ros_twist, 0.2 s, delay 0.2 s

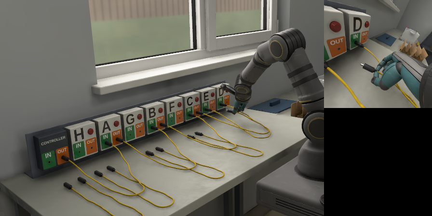R 519 -200 39, 45 5 -89, 11 -99 0, 0, tips 15 30 90, 16 44 91, 6 37 57. Base. Camera -387 1073 487, 71 -66 -25, -69 -72 -6

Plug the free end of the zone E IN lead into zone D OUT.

twist: {linear: {x: 0.090, y: -0.166, z: -0.044}, angular: {x: -0.01, y: 0.06, z: -0.32}}
gripper: {position: 0.001}
thumb: {thumb_x: 0.000, thumb_y: 0.000, thumb_z: 0.000}
index: {index_x: 0.000, index_y: 0.000, index_z: 0.000}
middle: {middle_x: 0.000, middle_y: 0.000, middle_z: -0.007}
cmd_vel: {linear: {x: 0.000, y: 0.000}, angular: {z: 0.00}}
